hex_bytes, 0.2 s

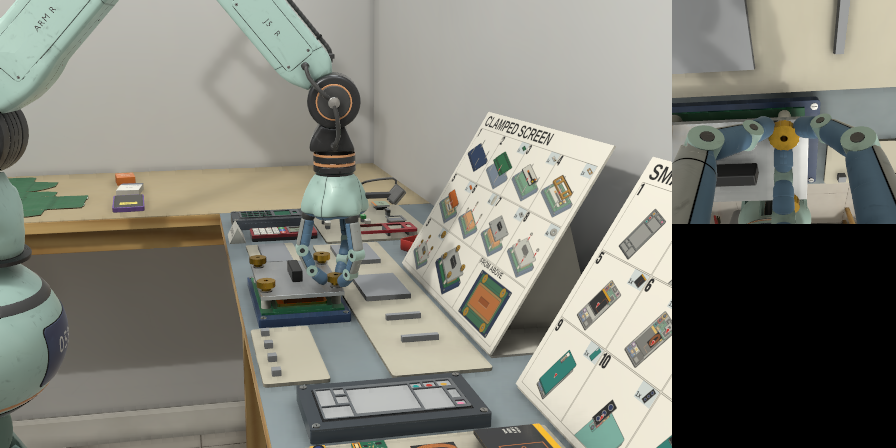R -3 350 1138, 0 100 0, -38 0 -92, 20, tips 0 -18 146, 16 9 146, -16 9 146. Base. Camera 410, 0 24 97, 100 1 0

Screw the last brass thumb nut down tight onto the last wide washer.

7FD7FD8017FA804DA4F61800800800800800800800800800800800800
